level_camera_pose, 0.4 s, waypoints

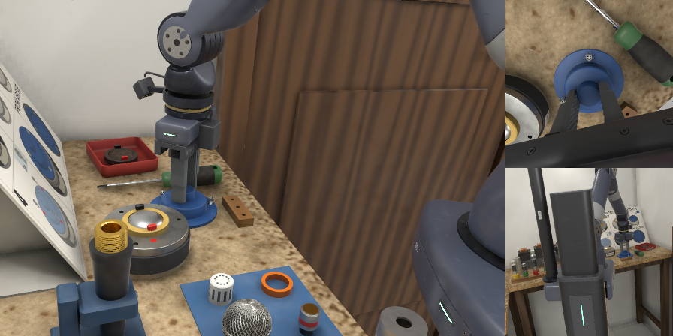R -64 354 660, 1 100 0, 29 0 96, 29. Camera 392, 5 42 90, 99 -11 0
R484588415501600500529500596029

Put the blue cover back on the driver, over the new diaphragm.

R484587415501600500529500596021
